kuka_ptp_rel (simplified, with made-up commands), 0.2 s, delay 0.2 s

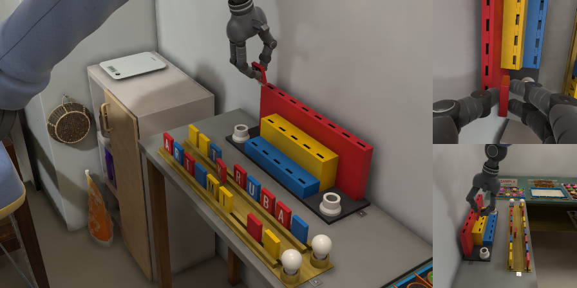R joints -30 142 30 114 -55 16 -13, 768 -374 256, 30 -8 -95, -92 25 -31, 8, tips 0 -16 176, 15 14 178, -15 14 178. Torso joints 570. Camera -241 -1166 841, 61 57 -54, 68 -73 0

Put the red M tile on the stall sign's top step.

PTP_REL {A1 -3.33, A2 -0.45, A3 3.21, A4 -2.19, A5 -2.02, A6 -1.26, A7 -1.10}
GRIP(0.0)
